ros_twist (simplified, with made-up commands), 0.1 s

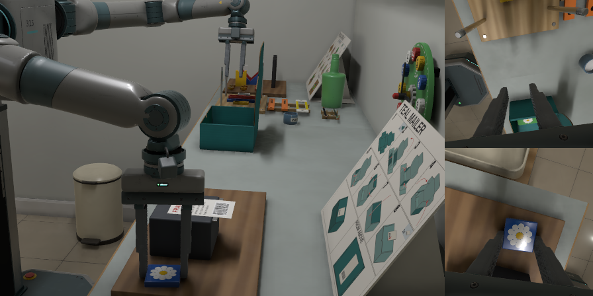R 661 -668 871, 2 -9 -100, -98 -17 0, 55. L 611 511 1002, 1 -34 -94, 100 3 0, 40. Base. Camera 869 -1443 1332, -14 94 -30, 99 16 3

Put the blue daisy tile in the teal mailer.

right_twist: {linear: {x: 0.002, y: 0.009, z: 0.109}, angular: {x: 0.00, y: 0.00, z: 0.00}}
right_gripper: {position: 0.051}
left_twist: {linear: {x: 0.000, y: 0.000, z: 0.000}, angular: {x: 0.00, y: 0.00, z: 0.00}}
left_gripper: {position: 0.040}
cmd_vel: {linear: {x: 0.000, y: 0.000}, angular: {z: 0.00}}
